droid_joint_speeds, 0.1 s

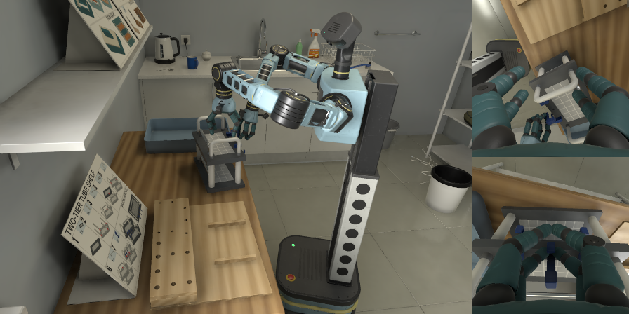R joints 107 20 -108 110 -93 66 149, 434 10 181, 24 11 -96, -52 86 -2, 0, tips 19 -5 131, 19 8 131, -19 10 130, -19 -9 131. L joints 122 55 -107 100 -71 96 42, 468 262 320, 0 0 -100, 100 0 0, 66, tips 18 41 131, 19 -41 131, -19 -41 131, -19 41 131. Torso joints 721. Base. Camera 207 1390 859, 16 -86 -49, -98 -20 2

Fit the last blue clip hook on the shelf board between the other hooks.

[0.00, -0.03, -0.09, 0.00, -0.04, -0.08, 0.04, 1.00, 0.000, 0.000, 0.000, 0.000, 0.000, 0.000, 0.000, 0.000, 0.000, 0.000, 0.000, 0.000, 0.00, 0.00, 0.00, 0.01, 0.00, 0.00, 0.01, 0.41, 0.000, 0.000, 0.000, 0.000, 0.000, 0.000, 0.000, 0.000, 0.000, 0.000, 0.000, 0.000, 0.000, 0.000, 0.000, 0.00]
